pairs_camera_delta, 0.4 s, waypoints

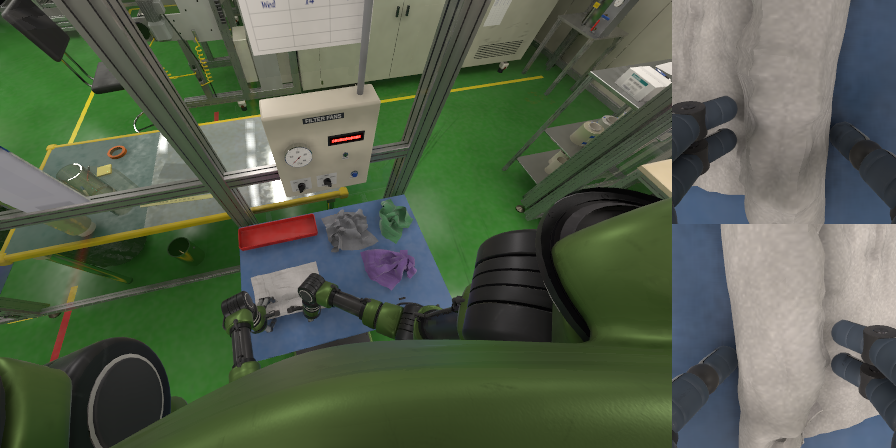R -125 326 950, -29 22 93, -22 -96 16, 59, tips 0 -38 146, 12 38 147, -12 38 147. L -260 354 935, 15 12 98, 23 96 -16, 59, tips 0 39 146, 12 -37 147, -12 -38 147. Base. Camera 1823, 0 -47 -88

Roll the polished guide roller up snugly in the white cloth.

R: position x=+0 y=+2 z=+3 rotation rx=+0.0 ry=+0.1 rz=+0.2 grip=-33 thumb thumb_x=+0 thumb_y=+14 thumb_z=-1 index index_x=+0 index_y=-12 index_z=-1 middle middle_x=+0 middle_y=-12 middle_z=-1 | L: position x=+1 y=+2 z=+3 grip=-34 thumb thumb_x=+0 thumb_y=-14 thumb_z=-1 index index_x=+0 index_y=+12 index_z=-1 middle middle_x=+0 middle_y=+12 middle_z=-1 | base forward=+0 left=+0 turn_left=+0.0
